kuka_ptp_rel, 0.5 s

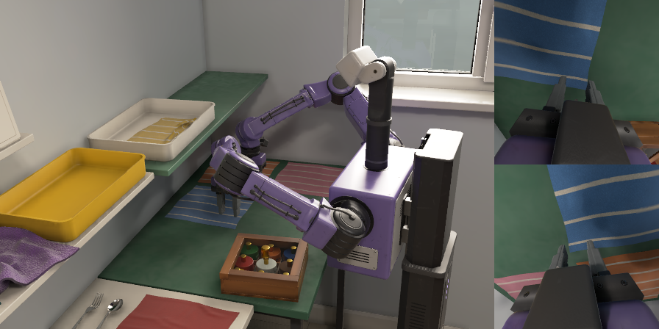R joints 135 29 40 98 -29 -80 -29, 517 -176 823, -1 0 -100, 100 7 -1, 40. L joints 120 13 62 86 -32 -89 1, 506 13 825, 0 0 -100, -100 -7 0, 40. Torso joints 559. Base. Camera -283 1418 1709, 42 -81 -41, -90 -44 -3

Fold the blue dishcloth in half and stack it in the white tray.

R: PTP_REL {A1 -9.83, A2 -7.47, A3 1.99, A4 -19.35, A5 4.14, A6 -3.84, A7 -6.92}
L: PTP_REL {A1 -6.68, A2 -5.44, A3 0.02, A4 -18.07, A5 1.10, A6 -4.45, A7 -7.61}
